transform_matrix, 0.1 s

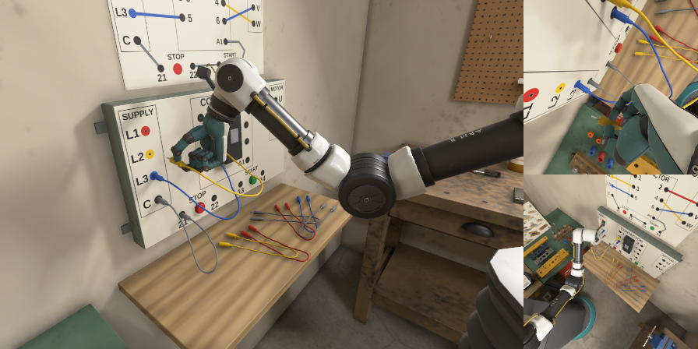R 666 -298 328, 70 54 -47, -11 -56 -82, 1, tips 19 35 107, 19 56 108, 7 45 62, -10 43 56, -22 42 51. Base. Camera 426 229 549, 10 -91 -41, -99 -10 -2
matrix: 0.705 -0.108 0.701 0.666 -0.624 -0.564 0.541 -0.298 0.337 -0.819 -0.465 0.328; gripper: 0.001; thumb: 0.019 0.035 0.107; index: 0.019 0.056 0.108; middle: 0.007 0.045 0.062; ring: -0.010 0.043 0.056; little: -0.022 0.042 0.051
base: 0.000 0.000 0.000

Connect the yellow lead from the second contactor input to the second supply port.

matrix: 0.616 -0.211 0.759 0.678 -0.746 -0.464 0.477 -0.304 0.252 -0.860 -0.444 0.325; gripper: 0.000; thumb: 0.019 0.050 0.097; index: 0.022 0.041 0.098; ring: -0.010 0.044 0.055; little: -0.021 0.041 0.051
